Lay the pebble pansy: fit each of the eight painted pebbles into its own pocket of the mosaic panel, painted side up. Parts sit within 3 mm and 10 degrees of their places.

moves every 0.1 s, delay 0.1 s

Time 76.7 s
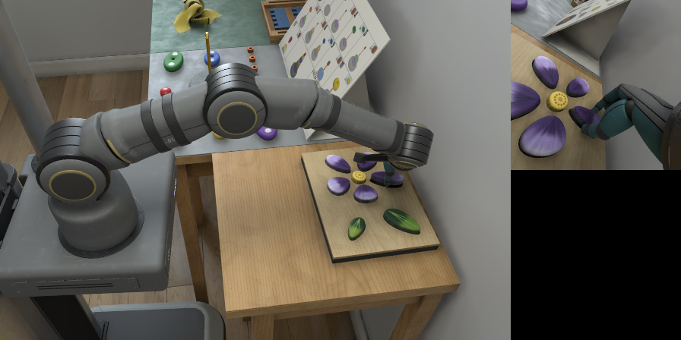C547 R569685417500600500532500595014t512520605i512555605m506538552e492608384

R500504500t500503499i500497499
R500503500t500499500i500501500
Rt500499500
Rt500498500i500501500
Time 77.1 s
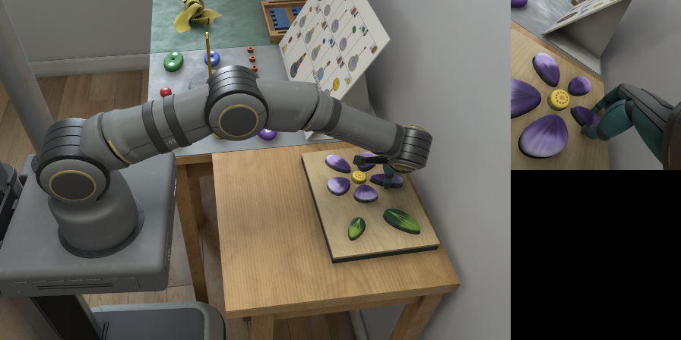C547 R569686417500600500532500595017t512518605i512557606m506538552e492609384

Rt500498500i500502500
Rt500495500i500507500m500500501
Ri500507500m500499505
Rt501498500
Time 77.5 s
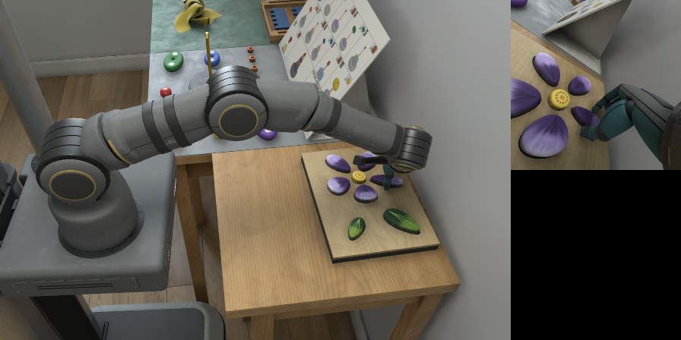C547 R569686417500600500532500595022t512515605i512561606m506538553e492609384

Rm499500505
R499495499500500501500m499500505
R497487499501500503500m500500504
R493481500502500507500t500496500i500504500m500500503
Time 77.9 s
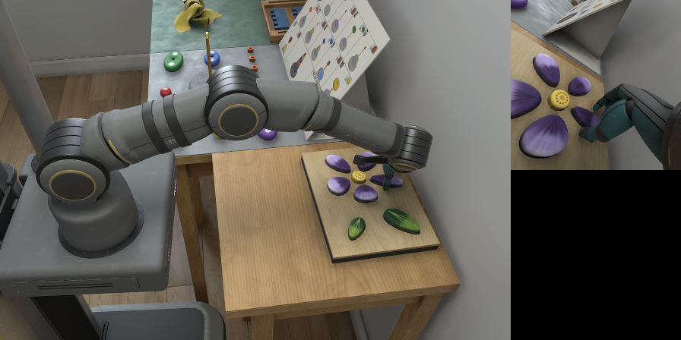C547 R569685417499600500532500595025t512514605i512565606m505537560e492609384

R487479501504500512500t500490500i500510500
R483481501506500516500t500487500i500513500
R480484500507500519500
R478487499507500520500
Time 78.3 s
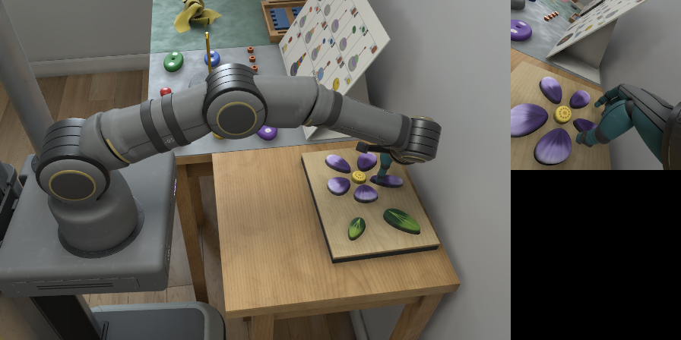C547 R564678418484598506532500595040t512503605i512576606m505537562e492608384

R477489500507500521500
R477490500507500521500e503510491
R477491501507500521500
R477490501507500520500
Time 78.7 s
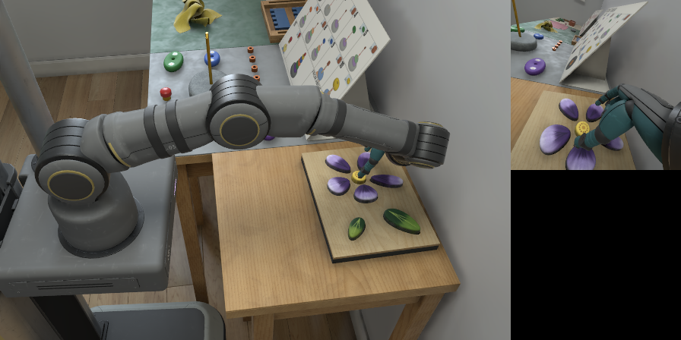C547 R555674418461591513532500595045t512500605i512578606m505537562e493611381

R477489502507500520500
R478484505505500516500
R480477510502500508500
R479473512499500498500
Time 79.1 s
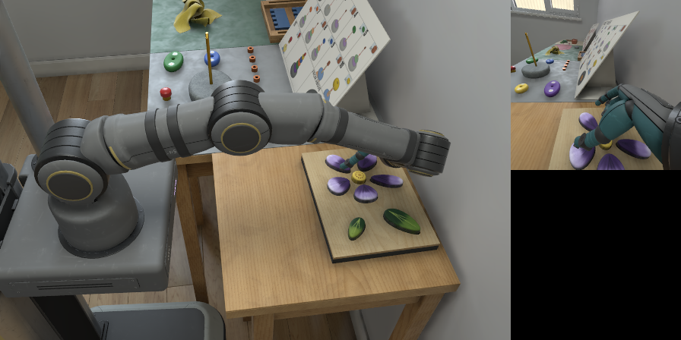C547 R545669420439577521532500595045t512500605i512578606m505537562e493612379

R475475511497500491500
R473481508497500490500
R475486506
R483492503
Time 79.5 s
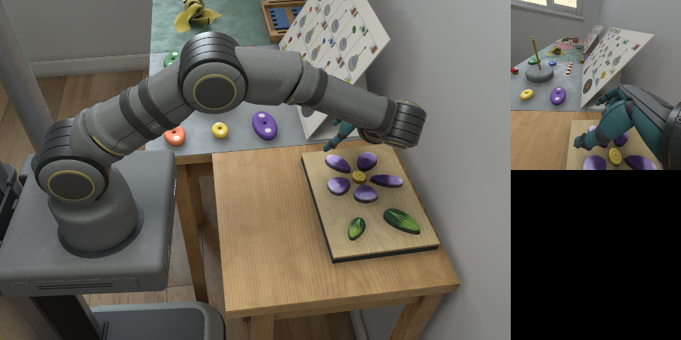C547 R536660424447583518533500595045t512500605i512578606m505537562e485594382

R492496501500499501500
hold
hold
hold
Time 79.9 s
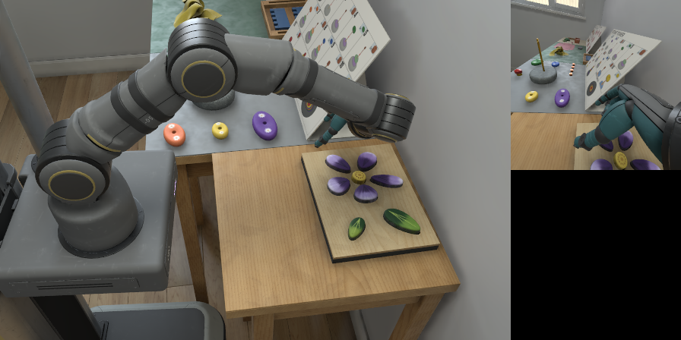C547 R533659425447583518532500595045t512500605i512578606m505537562e482590382

R501502497501502502500
R503505495502504505500
R505509492504506509500
R507512491505507513500
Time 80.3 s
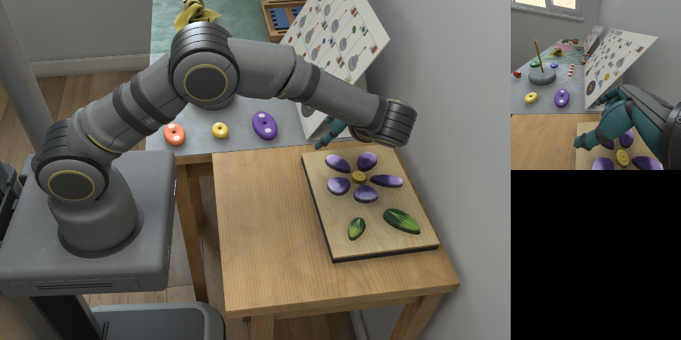C547 R534660424445581520534500594045t512500605i512578606m505537562e482591381

R509517488506509515500
R510521487507511514500
R511527483505514510500e512521483
R512530481503516505500
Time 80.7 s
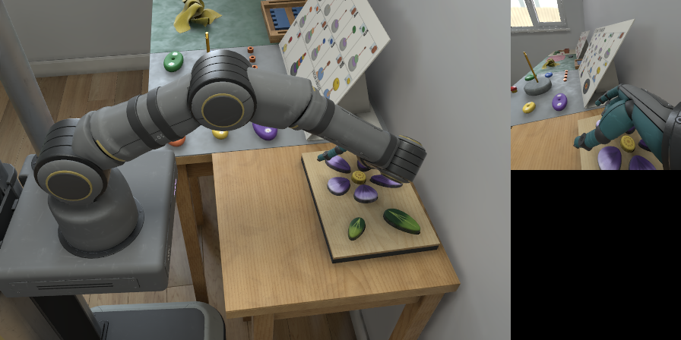C547 R537666420434567534546500589045t512500605i512578606m505537562e488599378

R511531481500517500500
R509529483498515497500
R507525487498512497500
R506521490499509499500
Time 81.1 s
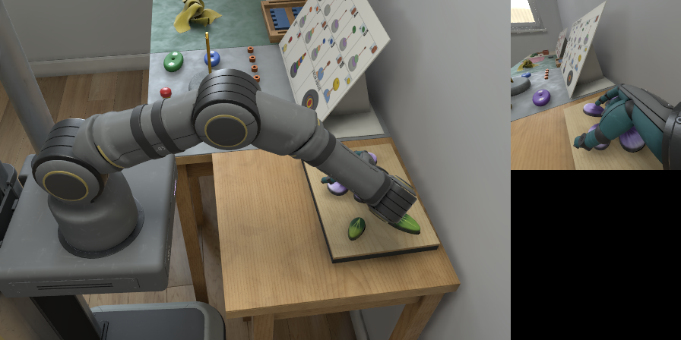C547 R541678414442566547563500578045t512500605i512578606m505537562e490603373

R503517494
R502514497
R501510499
R502507500
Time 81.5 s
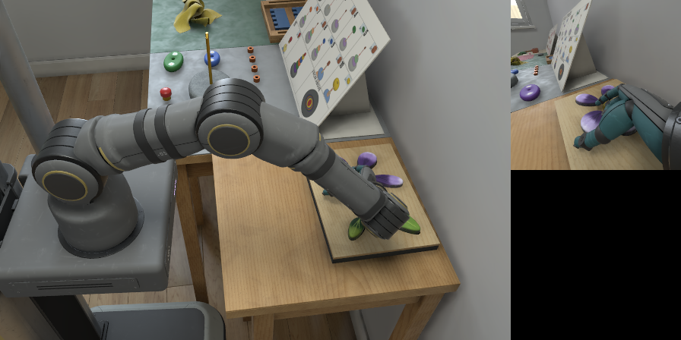C547 R542684412445567550567500574045t512500605i512578606m505537562e491606371

R503503499
R505500499
R505499499
R504499499
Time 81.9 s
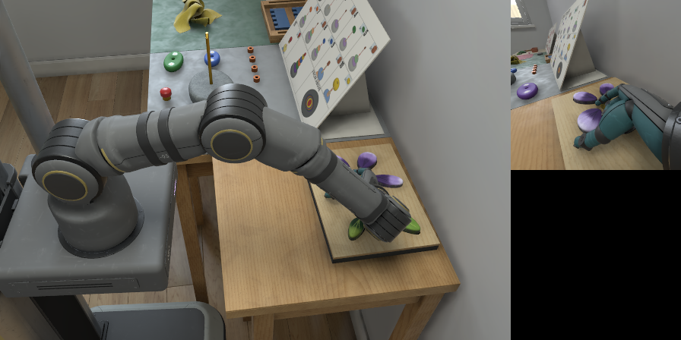C547 R544686412445567550567500574045t512500605i512578606m505537562e492608371

R504496499
R505493499
R507494499
R508498498
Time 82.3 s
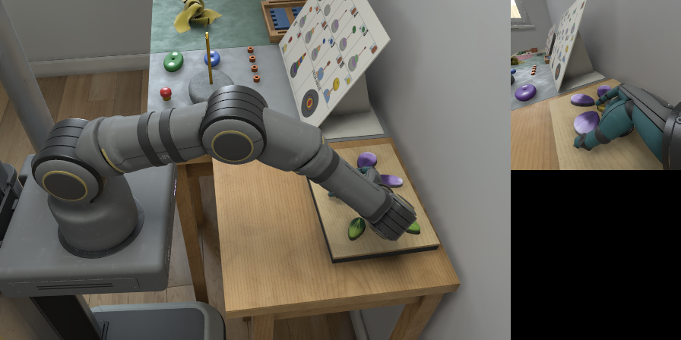C547 R546684412445567550567500574045t512500605i512578606m505537562e492609371

R508498497
R508493495
R510486491
R513484488
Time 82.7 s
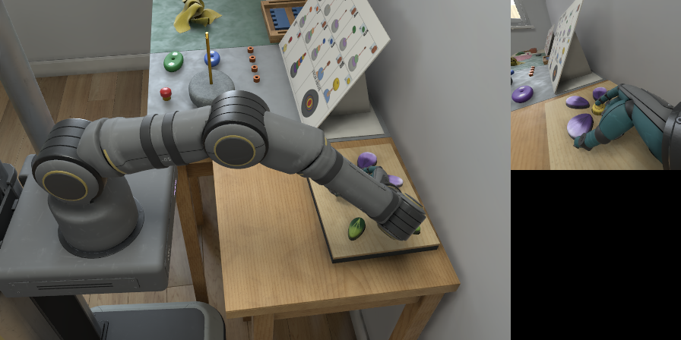C547 R549682410445567550567500574045t512500605i512578606m505537562e493611371

R510488490
hold
hold
hold
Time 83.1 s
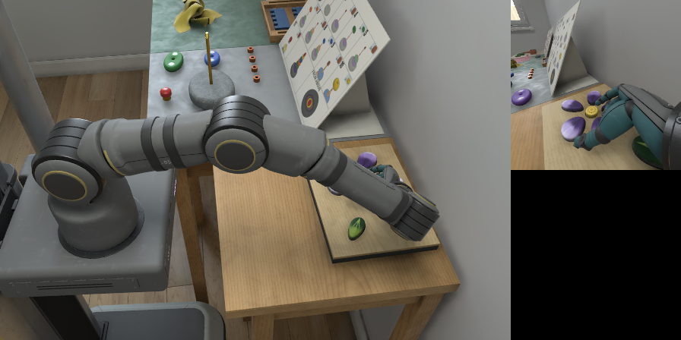C547 R552679408445567550567500574045t512500605i512578606m505537562e493612370

R495493498501502500500
R489486496501504500500
R478478492502507501500
R468473490502510502500
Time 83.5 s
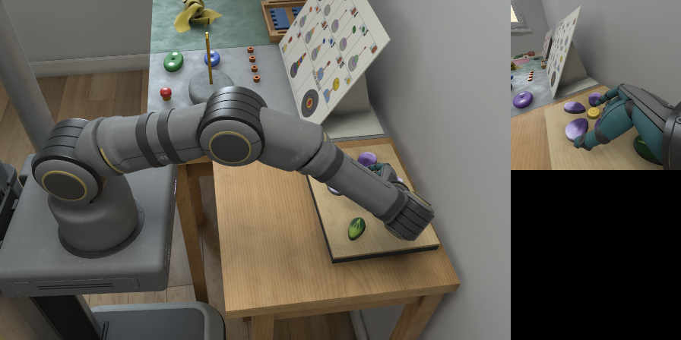C547 R549676407447566553570500571045t512500605i512578606m505537562e492608370

R460469487503512503500
R455467486503513503500e460447491
R453468486503513503500
R453469486504513503500
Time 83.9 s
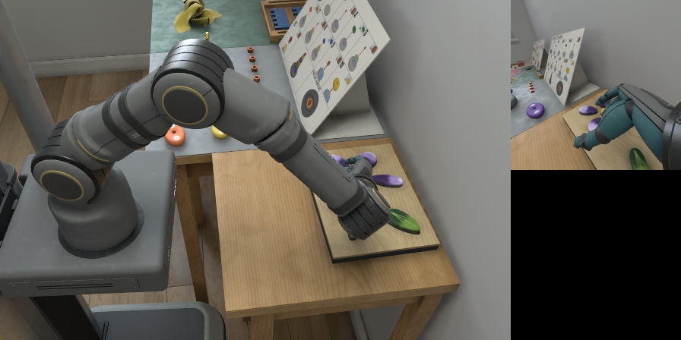C547 R535664403454563563581499559045t512500605i512578606m505537562e480588367

R457471487504513503500
R463475489503511503500
R471481491502508502500
R480486494502506502500
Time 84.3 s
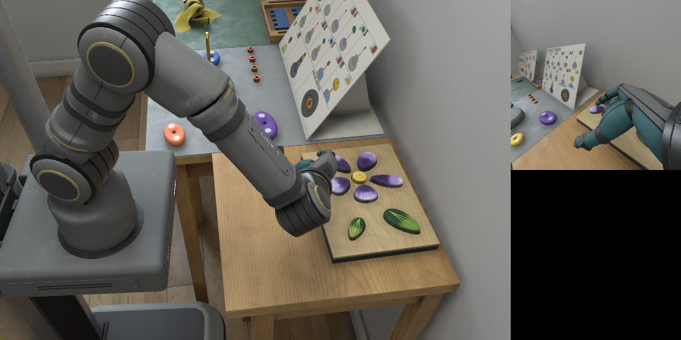C547 R519654398464559572589500545045t512500605i512578606m505537562e463574367

R489492496
hold
hold
hold
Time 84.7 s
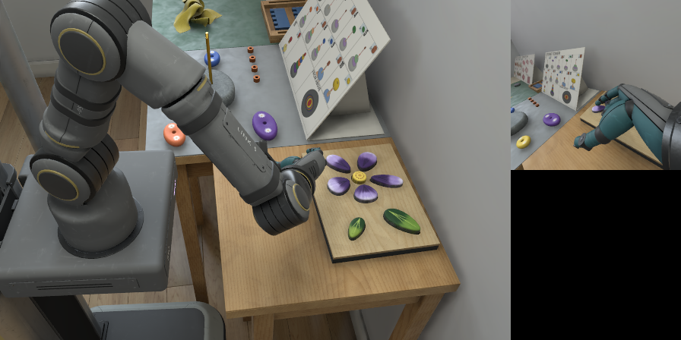C547 R515651397466558574591500541045t512500605i512578606m505537562e457571368

hold
hold
hold
hold
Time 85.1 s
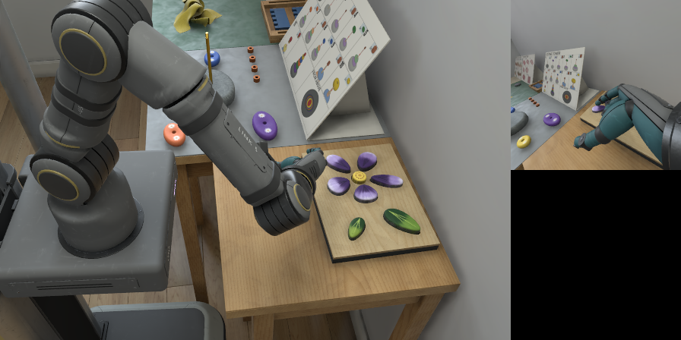C547 R515651397466557574591500542045t512500605i512578606m505537562e457571367

hold
hold
hold
hold
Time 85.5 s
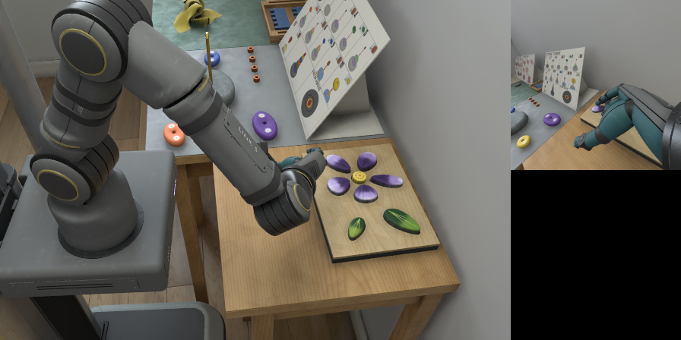C547 R515651397466557574591500542045t512500605i512578606m505537562e457571367

done
